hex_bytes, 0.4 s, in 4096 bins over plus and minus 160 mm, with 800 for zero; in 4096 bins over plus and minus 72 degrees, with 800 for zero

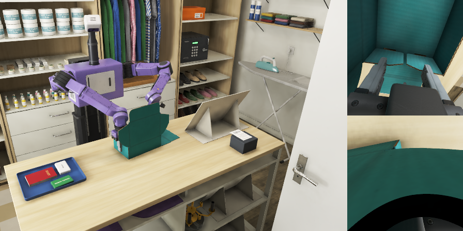R -261 886 1381, 0 100 0, -76 0 -66, 13. L -94 839 1529, 0 100 0, -66 0 75, 68. Base. Camera 923, 2 44 90, 100 -4 0

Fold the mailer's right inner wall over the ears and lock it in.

7FE800836800800800E50800800800800800800459800800800
